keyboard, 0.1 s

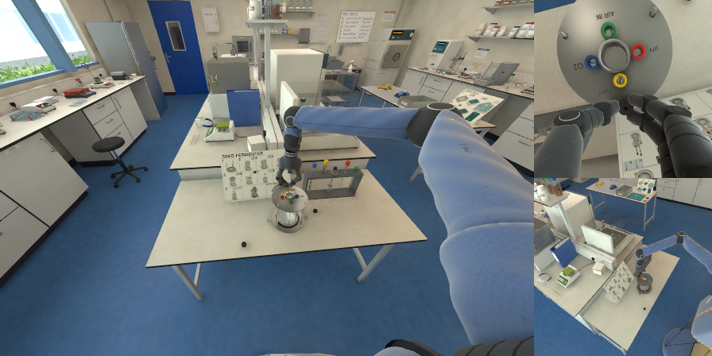R 110 637 708, 0 100 0, -98 0 18, 11, tips 0 -16 176, 15 17 177, -15 17 177. Base. Camera 1640, 0 65 76, 100 0 0

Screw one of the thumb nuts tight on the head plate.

> a1 s1 e10 x11 middle 0 1 0
